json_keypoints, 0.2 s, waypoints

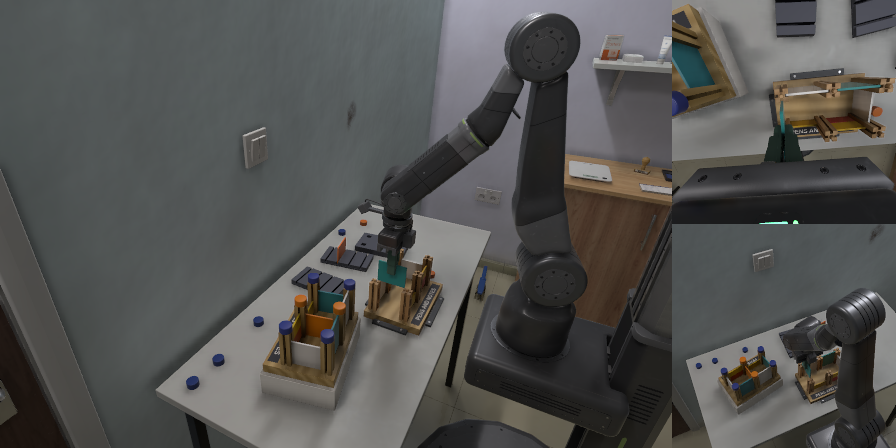R 391 12 163, 0 0 -100, -1 -100 0, 3. Base. Camera 121 838 747, 41 -78 -47, -89 -46 1
{"arm": {"points": [390.2, 12.2, 282.9, 390.7, 23.5, 162.9, 390.4, 0.8, 162.9]}, "base": [0.0, 0.0, 0.000]}

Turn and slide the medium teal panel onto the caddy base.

{"arm": {"points": [390.4, 12.4, 274.7, 390.9, 24.3, 154.7, 390.6, 0.4, 154.7]}, "base": [0.5, 0.2, 0.000]}
